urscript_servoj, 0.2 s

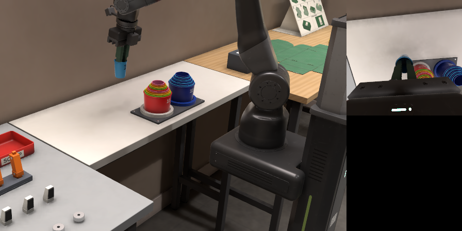R joints -26 28 88 -5 55 28, 539 142 978, 16 0 -99, 1 -100 0, 11. Torso joints 414. Base. Camera -489 1200 1478, 54 -72 -42, -78 -62 6
servoj([-0.4484, 0.4847, 1.5433, -0.0797, 0.9661, 0.4819])
rq_move(228)
set_torso([0.414])
set_base([0.000, 0.000, 0.0000])

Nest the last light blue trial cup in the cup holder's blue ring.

servoj([-0.3736, 0.4150, 1.6397, -0.0721, 0.9394, 0.4060])
rq_move(220)
set_base([0.000, 0.000, -0.0006])
